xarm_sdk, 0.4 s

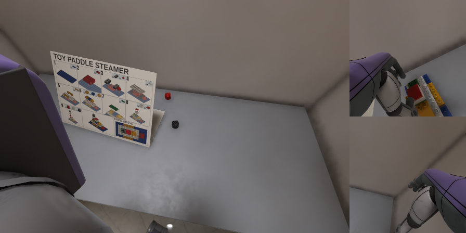R 494 -192 599, 0 0 -100, 100 0 0, 96, tips 15 -12 123, 21 106 124, 4 106 125, -13 107 122. L 89 817 107, 6 4 -100, 45 -89 -1, 29, tips 16 -16 107, 16 -77 108, 7 -43 74, -10 -40 66. Base. Head 30 55. Camera 127 36 614, 50 29 -82, 50 -87 0
right.set_servo_cartesian([494.0, -191.5, 599.2, 179.9, -0.1, 90.1])
right.set_gripper_position(850)
right.move_thumb(14.9, -12.1, 123.1)
right.move_index(21.1, 105.7, 124.2)
right.move_middle(4.0, 106.3, 125.3)
right.move_ring(-12.5, 106.7, 121.6)
left.set_servo_cartesian([88.8, 817.0, 107.2, -179.4, -4.1, 26.6])
left.set_gripper_position(255)
left.move_thumb(15.8, -16.2, 106.8)
left.move_index(16.2, -76.9, 107.7)
left.move_middle(6.6, -43.2, 74.5)
left.move_ring(-9.8, -40.1, 65.8)
base.move(0.0, 0.0, 0.0)
head.move(30.0, 55.0)

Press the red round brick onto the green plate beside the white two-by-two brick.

right.set_servo_cartesian([494.0, -191.7, 599.1, 179.9, -0.1, 90.1])
left.set_servo_cartesian([139.0, 781.7, 157.1, -180.2, -5.7, 22.4])
left.set_gripper_position(253)
left.move_thumb(15.6, -16.1, 106.7)
left.move_index(16.2, -77.0, 107.7)
left.move_middle(6.6, -43.2, 73.7)
left.move_ring(-9.8, -40.1, 65.9)
base.move(-0.1, 0.2, 0.0)
